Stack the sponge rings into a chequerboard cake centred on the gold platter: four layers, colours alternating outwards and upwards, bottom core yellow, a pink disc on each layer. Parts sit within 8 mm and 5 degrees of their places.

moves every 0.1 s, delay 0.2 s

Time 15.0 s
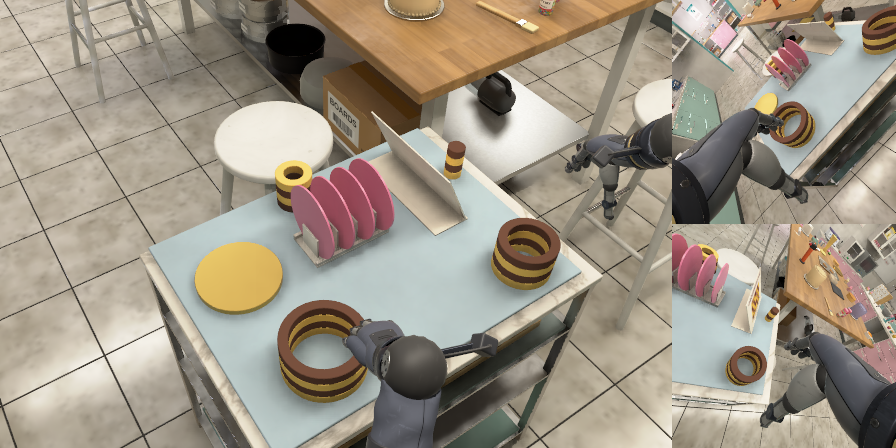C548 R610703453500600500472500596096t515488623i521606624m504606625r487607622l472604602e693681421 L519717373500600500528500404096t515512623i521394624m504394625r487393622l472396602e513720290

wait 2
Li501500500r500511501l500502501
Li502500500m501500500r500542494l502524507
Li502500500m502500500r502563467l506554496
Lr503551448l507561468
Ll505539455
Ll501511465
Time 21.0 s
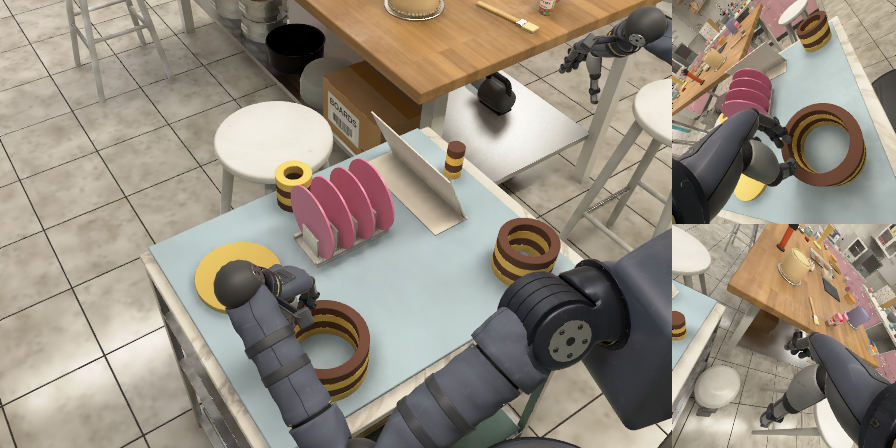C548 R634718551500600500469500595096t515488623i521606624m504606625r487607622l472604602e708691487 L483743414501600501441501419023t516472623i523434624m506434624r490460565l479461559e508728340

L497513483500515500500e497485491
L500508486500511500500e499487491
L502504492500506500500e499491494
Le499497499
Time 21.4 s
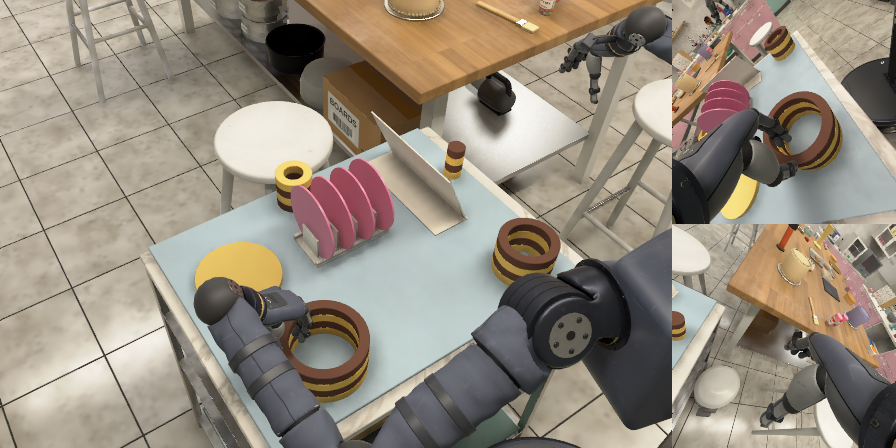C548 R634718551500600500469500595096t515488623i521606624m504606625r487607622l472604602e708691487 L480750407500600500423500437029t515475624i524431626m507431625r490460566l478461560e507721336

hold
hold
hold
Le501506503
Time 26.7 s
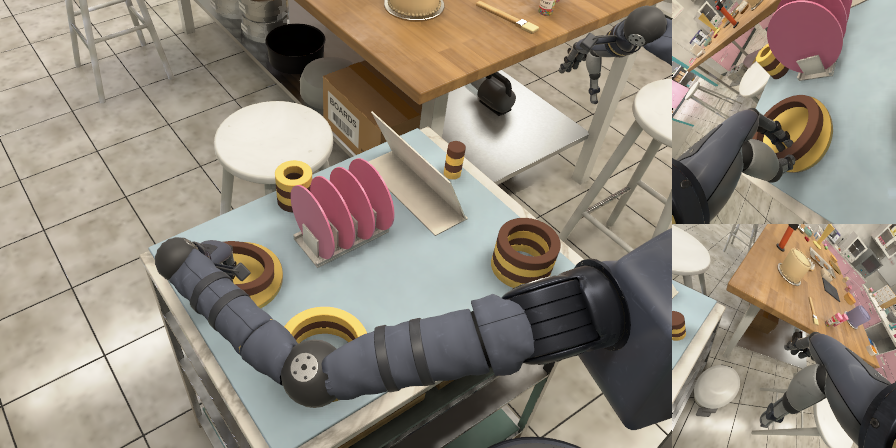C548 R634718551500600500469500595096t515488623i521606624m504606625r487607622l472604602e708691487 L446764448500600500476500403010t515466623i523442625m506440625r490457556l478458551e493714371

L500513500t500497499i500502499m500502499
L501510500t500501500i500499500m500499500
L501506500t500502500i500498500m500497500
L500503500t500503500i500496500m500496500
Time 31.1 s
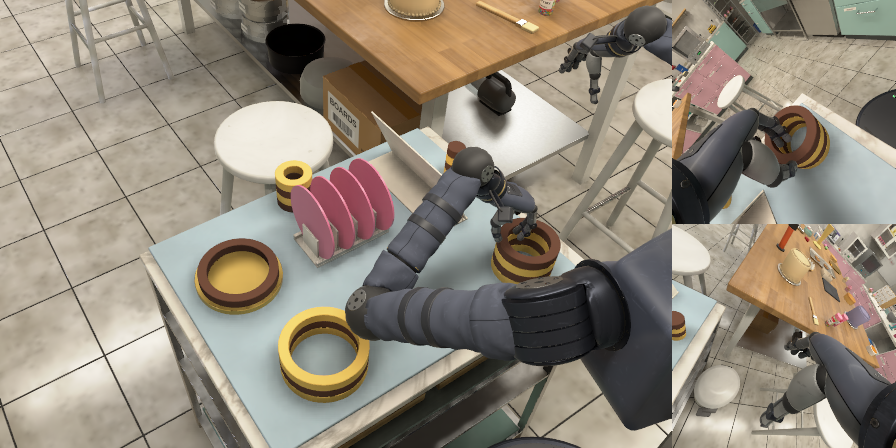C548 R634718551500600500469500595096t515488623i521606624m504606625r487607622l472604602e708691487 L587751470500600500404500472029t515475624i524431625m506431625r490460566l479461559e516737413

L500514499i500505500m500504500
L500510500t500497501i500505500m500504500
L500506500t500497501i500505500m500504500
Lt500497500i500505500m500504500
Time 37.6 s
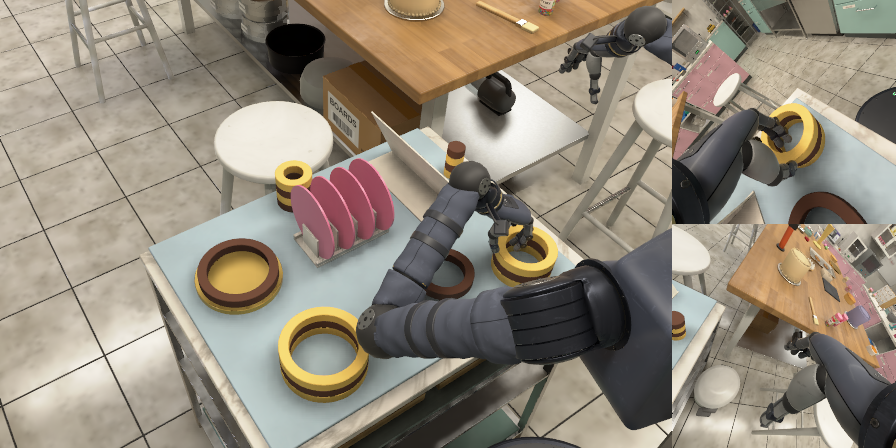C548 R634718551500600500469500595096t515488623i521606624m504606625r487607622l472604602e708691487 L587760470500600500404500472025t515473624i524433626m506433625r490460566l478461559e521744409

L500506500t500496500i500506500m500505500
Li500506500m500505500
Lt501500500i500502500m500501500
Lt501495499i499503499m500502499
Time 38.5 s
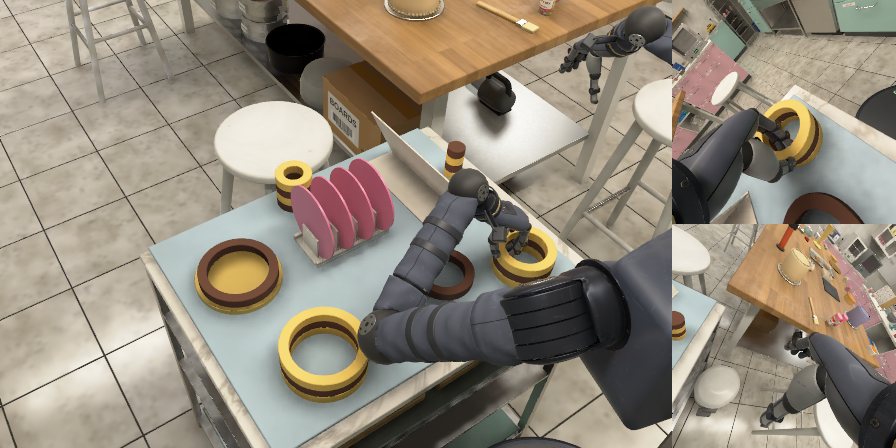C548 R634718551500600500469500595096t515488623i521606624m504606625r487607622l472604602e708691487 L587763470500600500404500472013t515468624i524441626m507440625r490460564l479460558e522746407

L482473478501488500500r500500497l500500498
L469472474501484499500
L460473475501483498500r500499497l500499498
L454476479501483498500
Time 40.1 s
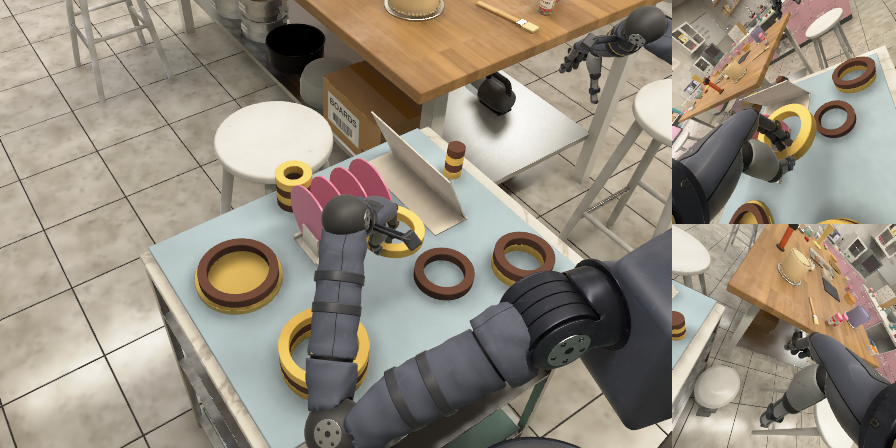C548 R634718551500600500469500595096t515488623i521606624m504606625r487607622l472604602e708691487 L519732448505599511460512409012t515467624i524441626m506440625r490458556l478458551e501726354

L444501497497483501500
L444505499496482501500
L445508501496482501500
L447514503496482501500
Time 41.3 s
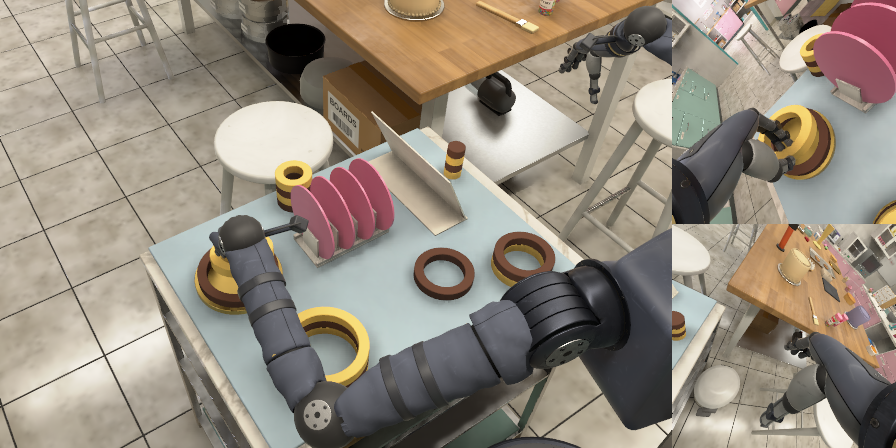C548 R634718551500600500469500595096t515488623i521606624m504606625r487607622l472604602e708691487 L457753452501600500537500407011t515467624i524441626m506440625r490458556l478458551e498722359

L500504502
hold
hold
L502506501501500508500
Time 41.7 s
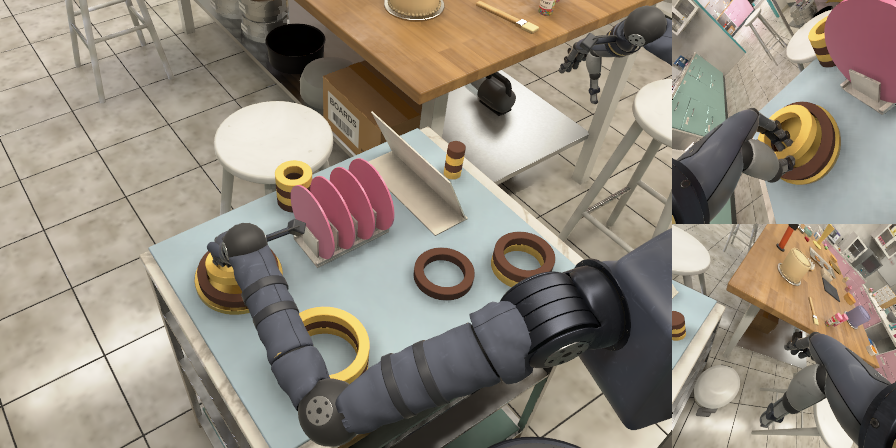C548 R634718551500600500469500595096t515488623i521606624m504606625r487607622l472604602e708691487 L455760454501600500544500410011t515467624i524441626m506440625r490458556l478458551e499725362

L504511501502500514500
L504512501502501511500
L502509501
L502506501500500500500
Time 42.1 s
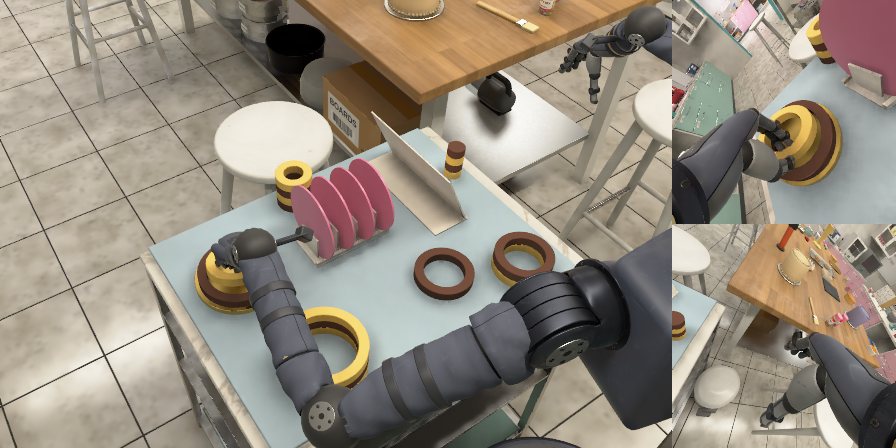C548 R634718551500600500469500595096t515488623i521606624m504606625r487607622l472604602e708691487 L455762455493600501544504410011t515467624i524441626m506440625r490458556l478458551e500727359

L502503501500500498500t500494499i499505499m500504499r500499500
L501503500502500495500t500498500i500502500m500501500
L499506498504500493500t500501500i500499500m500499500r500501500
L498506497504500494500t500502500i500498500m500498500r500501500
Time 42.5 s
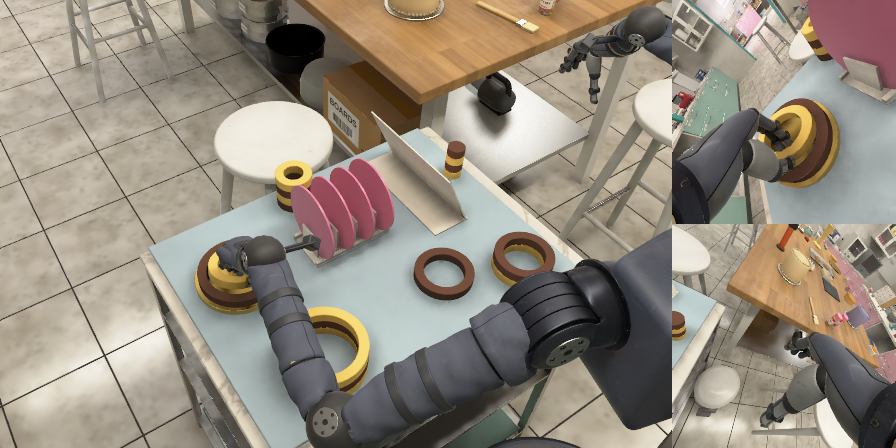C548 R634718551500600500469500595096t515488623i521606624m504606625r487607622l472604602e708691487 L456765455488599502543507410011t515467624i524441626m506440625r490458556l478458551e501729359

L498504497502500496500t500503499i500497499m500497499
L498502498t500504500i500496500m500495500
Lt500506500i500492500m500493500r500500503l501502502
Lr500501503l500501503
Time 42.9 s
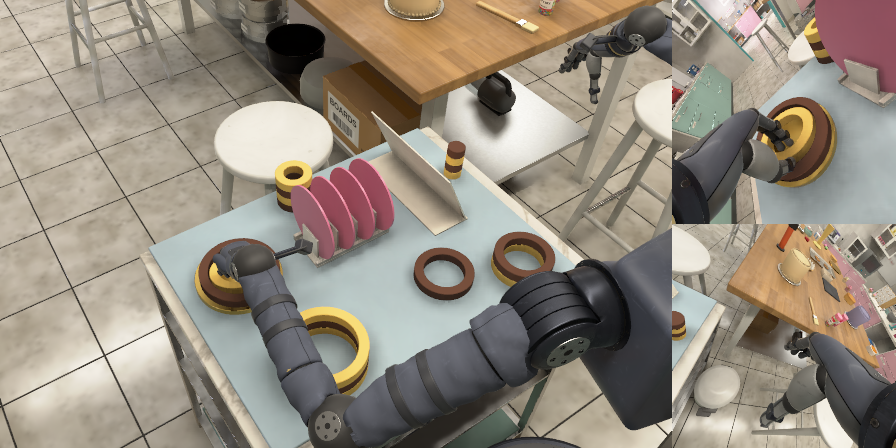C548 R634718551500600500469500595096t515488623i521606624m504606625r487607622l472604602e708691487 L456768454496600507544508410016t515469624i524439626m506438625r490458556l478458551e502730358

L500500500r500501507l501502505
L500499500l500501503
L497493502500499500500
L493486506500497500500r500500502l500500502
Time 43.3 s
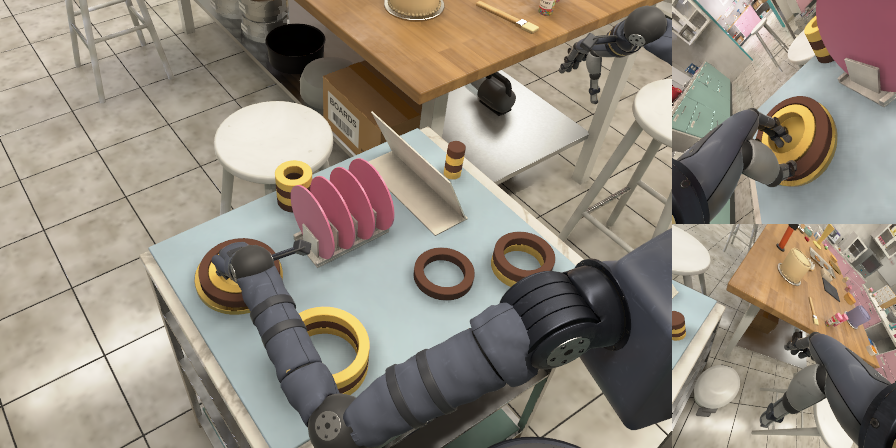C548 R634718551500600500469500595096t515488623i521606624m504606625r487607622l472604602e708691487 L456768454497600507544507410028t514474624i524432626m506432625r490459559l478459554e502730358

L487480518500495499500r500500502
L485476531499493499500r500500502
L490477542499491499500l501500502
L498482548499490499500r500500501
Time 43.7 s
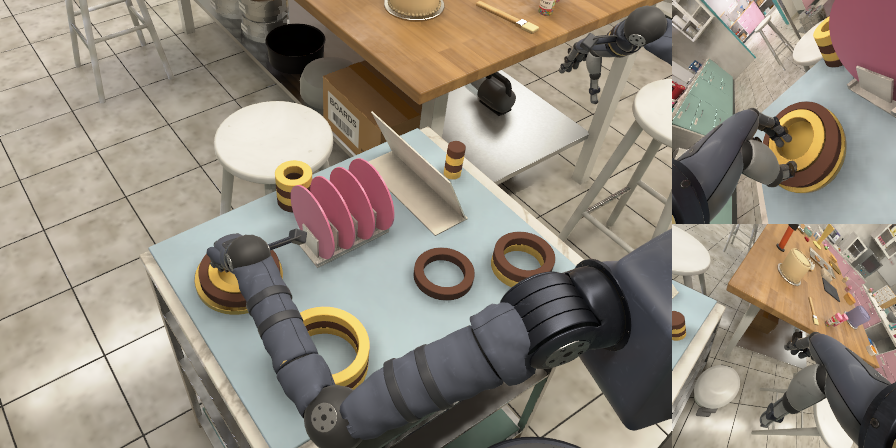C548 R634718551500600500469500595096t515488623i521606624m504606625r487607622l472604602e708691487 L453763458497600506548507412029t514475624i524431626m506431625r490460564l478460557e500728363

L505486551499490500500
L511489551499491500500
L516491550500491500500
L519493550500491500500
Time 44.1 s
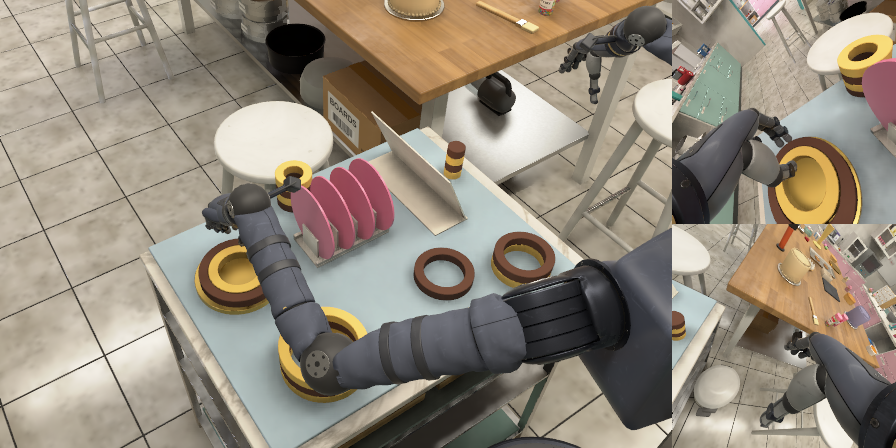C548 R634718551500600500469500595096t515488623i521606624m504606625r487607622l472604602e708691487 L451755478498600504559504420029t514475624i524431626m506431625r490460566l479461559e499727386

L522495548499491500500
L524496547499491499500
L528498545499491499500
L532499542499491500500
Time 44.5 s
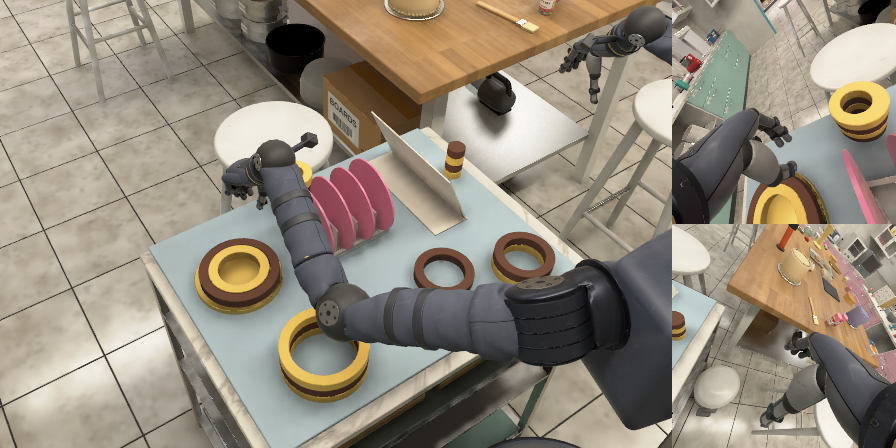C548 R634718551500600500469500595096t515488623i521606624m504606625r487607622l472604602e708691487 L458752496498600503569503427029t514475624i524431626m506431625r490460566l479461559e505725408

L537499534499491500500
L539499526500491500500
L533500513500493500500
L523500503499496500500
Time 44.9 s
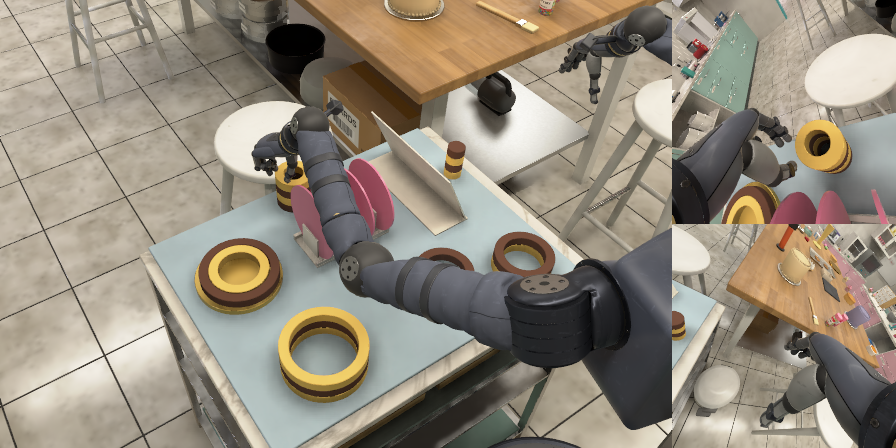C548 R634718551500600500469500595096t515488623i521606624m504606625r487607622l472604602e708691487 L473751517500600500579501439029t514475624i524431626m506431625r490460566l479461559e515722426

L511500498
L503500499
hold
hold
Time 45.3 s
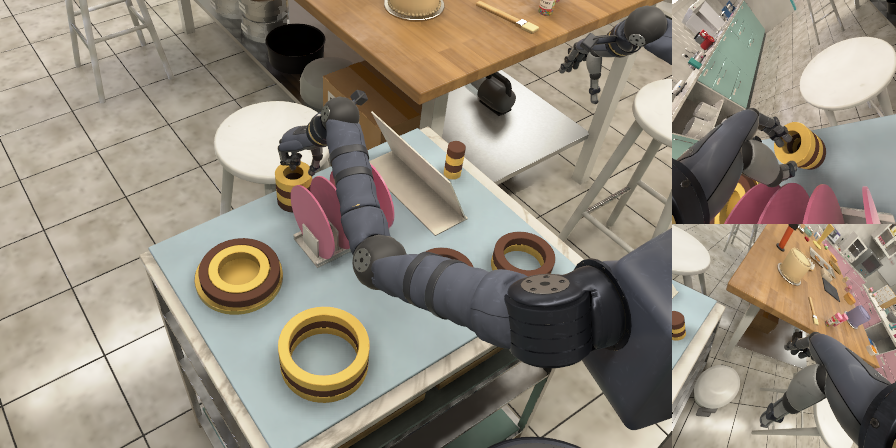C548 R634718551500600500469500595096t515488623i521606624m504606625r487607622l472604602e708691487 L483751520499600500583500444029t514475624i524431626m506431625r490460566l479461559e520723429

L501507500
L502513499t501497501i500506500m500504500
L501516499t501496501m500505500
L500514500t500495500i500507500m500505500
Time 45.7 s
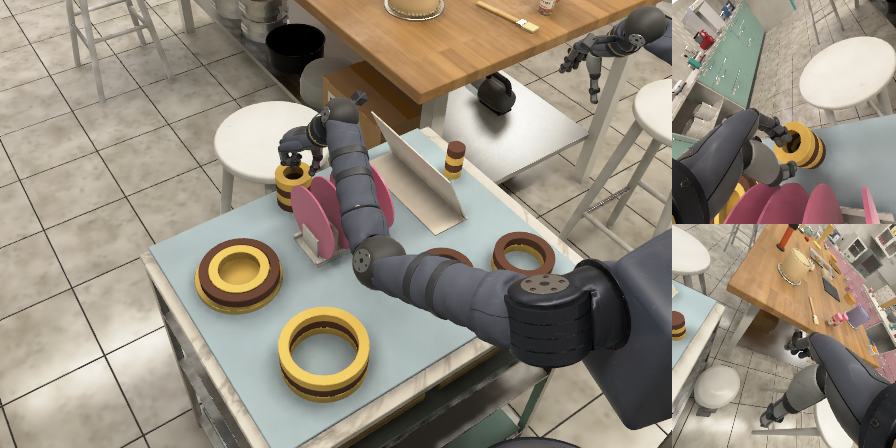C548 R634718551500600500469500595096t515488623i521606624m504606625r487607622l472604602e708691487 L483752520500600500583500444029t514475624i524431626m506431625r490460566l479461559e520724429

L500510500t500494500i500507500m500505500
L500506500t500494500i500502500m500505500
Lt500499500m500505500
Lt500496499i499504499m500501500
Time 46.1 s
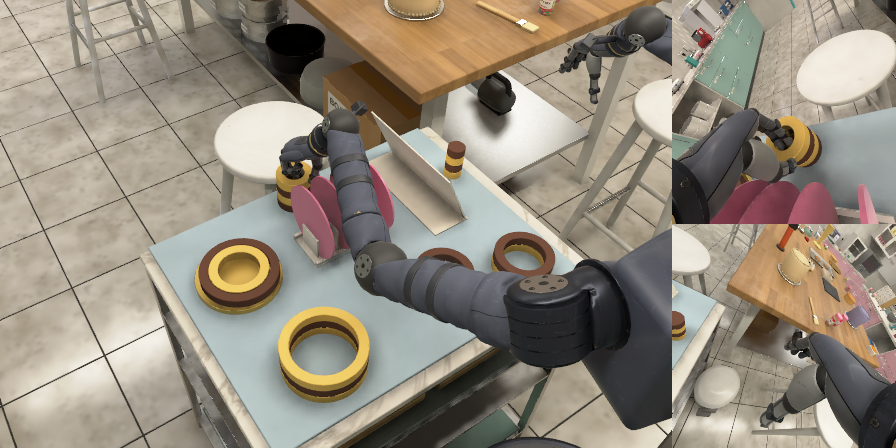C548 R634718551500600500469500595096t515488623i521606624m504606625r487607622l472604602e708691487 L484757520500600500583500444019t515471625i524438626m506436625r490460566l479461559e520726428

L500502500t501493497i499507498m500502498r500500498l500500498
Lt501494498i499506499m500501499r500500497
L500500499t501494498l500500497
L497493498r500500497
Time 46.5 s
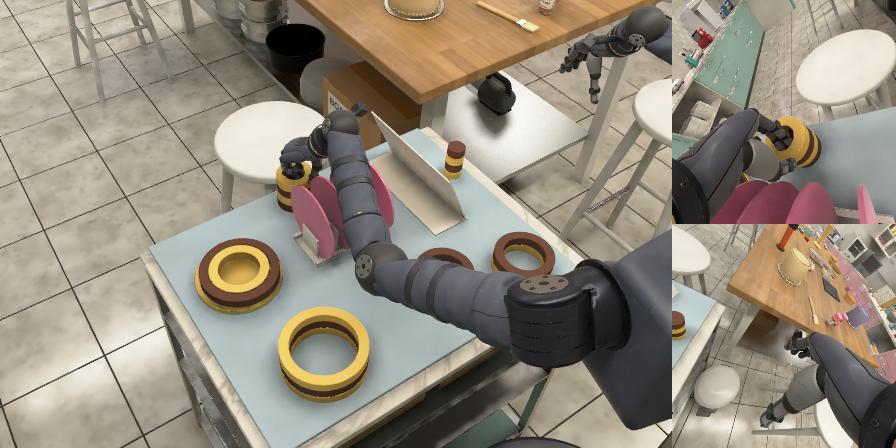C548 R634718551500600500469500595096t515488623i521606624m504606625r487607622l472604602e708691487 L484758520500600500583500444015t515470625i524441626m507439625r490460566l479460559e521726428

L492486495t501493499m499502499r500500497l500500498
L481478488501501500500l500499498
L471474479501502500500r500499498
L467473470500503500500
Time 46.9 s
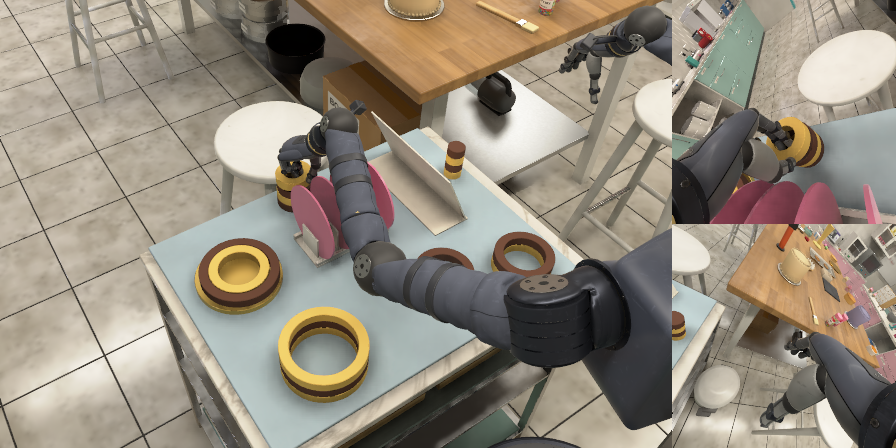C548 R634718551500600500469500595096t515488623i521606624m504606625r487607622l472604602e708691487 L482755519500600500583500444014t515469624i524441626m507439625r490460562l479460556e519725428

L469476463500504499500t501495499i500503499r500499499e475495471
L476483456500504499500e475501462
L485490451500504500500
L495499448500505500500
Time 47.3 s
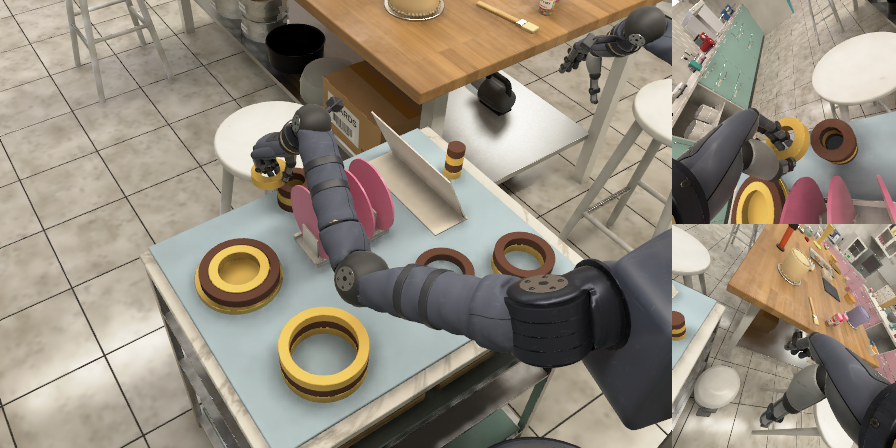C548 R634718551500600500469500595096t515488623i521606624m504606625r487607622l472604602e708691487 L469745507500600500581500441014t515469625i524441626m506439625r490459560l478459554e510723419

L503506448500505500500
L510512449499504500500t500494498i499504498m500502499
L515516450499503499500
L520519453l501500499
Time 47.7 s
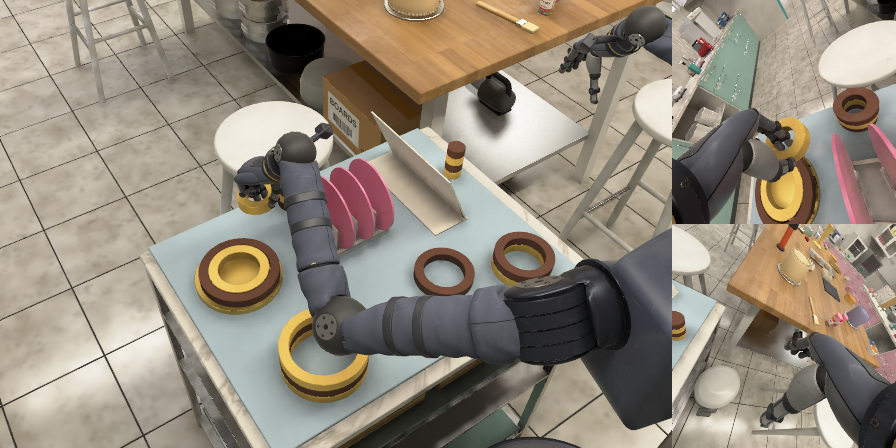C548 R634718551500600500469500595096t515488623i521606624m504606625r487607622l472604602e708691487 L465743488500600501577501436014t515469625i524441626m506439625r490459560l478459554e502728397

L524521456500501499500r500499499
L528523460
L532525464499501499500
L538525471
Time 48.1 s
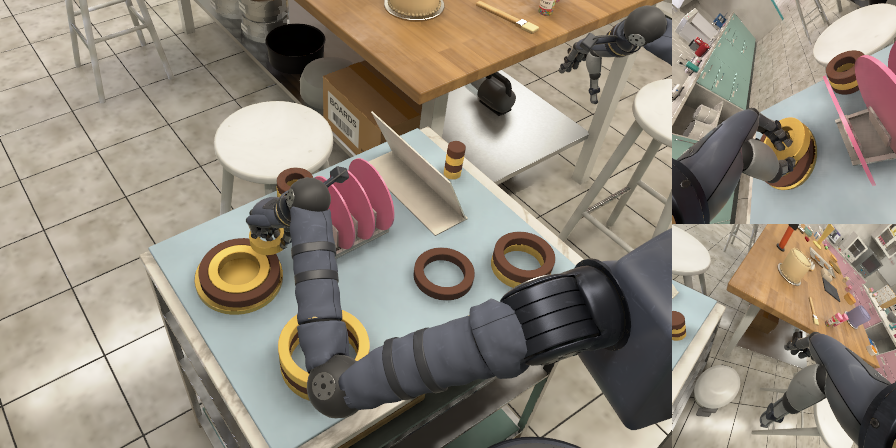C548 R634718551500600500469500595096t515488623i521606624m504606625r487607622l472604602e708691487 L474751464500600501574501433013t514469624i524441625m506439625r490459560l479459554e502732373

L543525478
L547523487
L549520496500500500500
L550517503
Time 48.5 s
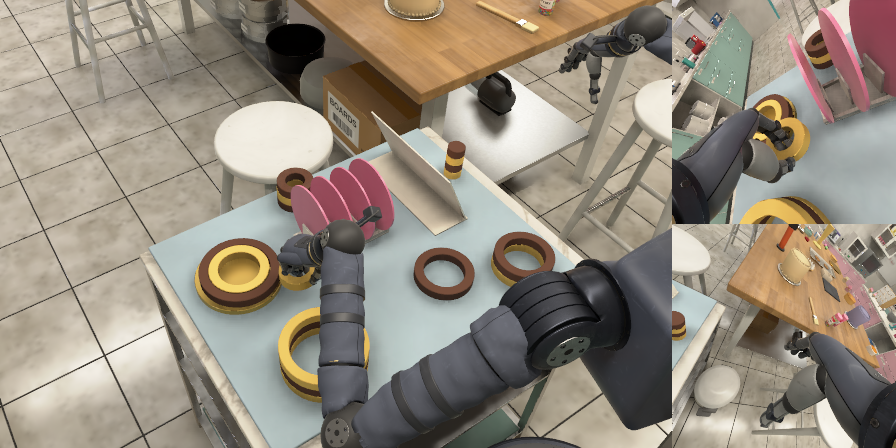C548 R634718551500600500469500595096t515488623i521606624m504606625r487607622l472604602e708691487 L489762451500600500573500432013t514469624i524441625m506439625r490458559l479459553e508737357

L547515508500501500500e512517513
L536510510e508513515
L524506508500501499500
L513503504
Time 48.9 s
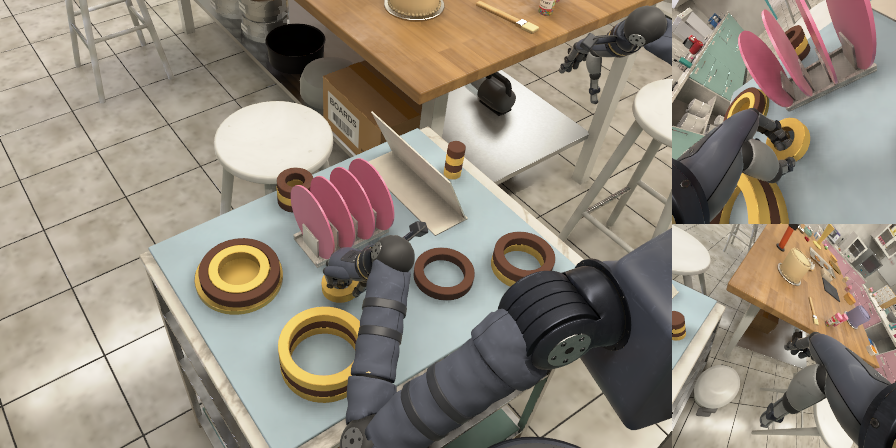C548 R634718551500600500469500595096t515488623i521606624m504606625r487607622l472604602e708691487 L510769452499600500573501432013t514468624i524441625m506439625r490458559l479459553e514745358

hold
hold
hold
L499503499
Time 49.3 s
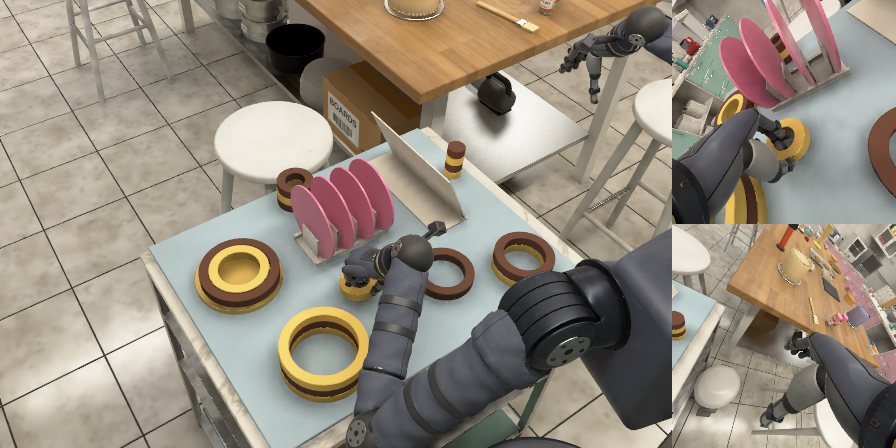C548 R634718551500600500469500595096t515488623i521606624m504606625r487607622l472604602e708691487 L517771454500600501573500431013t514468624i524441625m506439625r490458559l479459553e516747361

L499506499t501496499i500502499
L499507499t500499500i500501500m500501500
L500507499t500501500i500499500m500499500
L500505500t500502500i500498500m500498500
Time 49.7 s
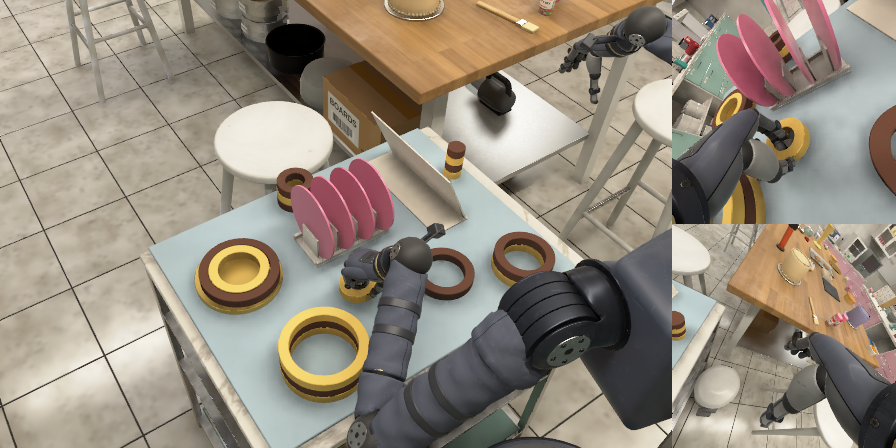C548 R634718551500600500469500595096t515488623i521606624m504606625r487607622l472604602e708691487 L517772453500600500573500431013t514468624i524441625m506439625r490458559l479459553e516748360

L500503500t500503500i500497500m500496500
Lt500504500i500496500m500495500
Lt501505500i500492500m500495500r500501503l500501502
Lt501503500m500496500r500501505l500500503
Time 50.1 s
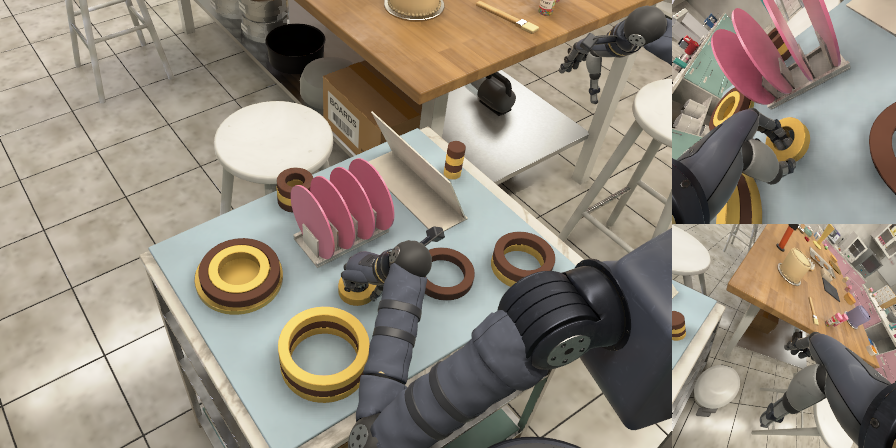C548 R634718551500600500469500595096t515488623i521606624m504606625r487607622l472604602e708691487 L517774453500600500573500431019t514471624i524438625m506436625r490458559l479459553e517748360

Ll500500503
L500499500r500501503l500500503
L500492500r500500502
L500482500r500500502
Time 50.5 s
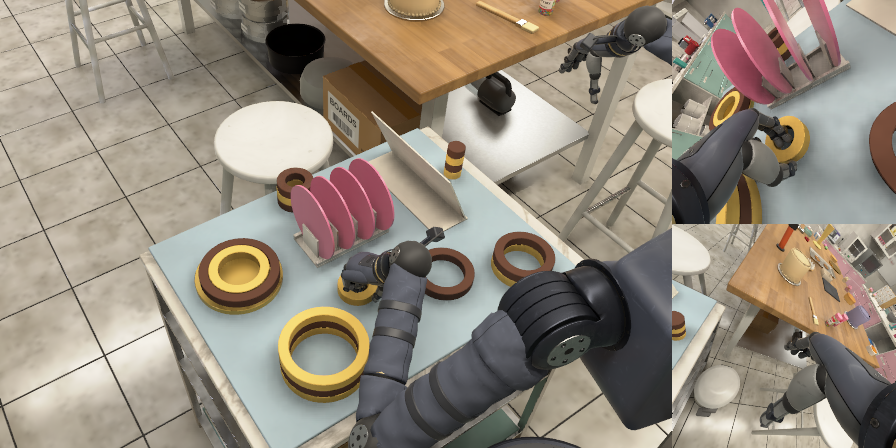C548 R634718551500600500469500595096t515488623i521606624m504606625r487607622l472604602e708691487 L517774453500600500573500431029t515475624i524431625m506431625r490459564l479460557e517748360

L498468503500498501500r500500501l500500501
L497457506500495501500
L495452511500494501500l500501501
L494452516501494501500
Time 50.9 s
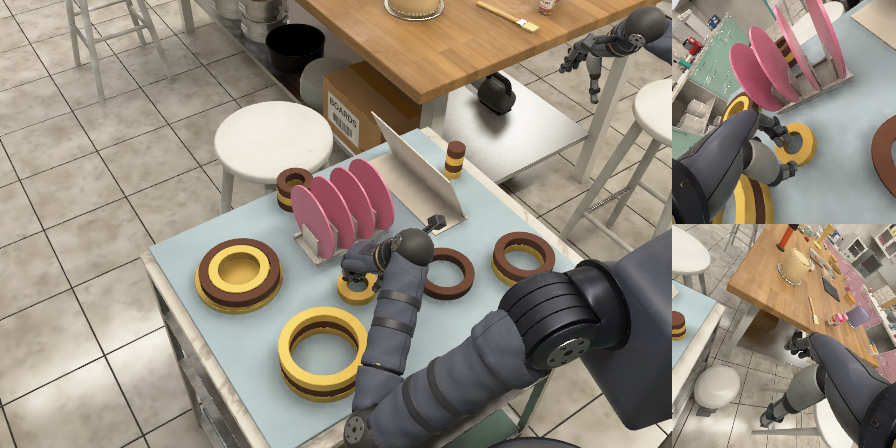C548 R634718551500600500469500595096t515488623i521606624m504606625r487607622l472604602e708691487 L516764454499600501574501433029t515475624i524431625m506431625r490459566l478460559e515747363

L490454522502493502500
L487458527502493503500e489483549
L485464532501493503500e485473544
L483470537501493502500e485469539
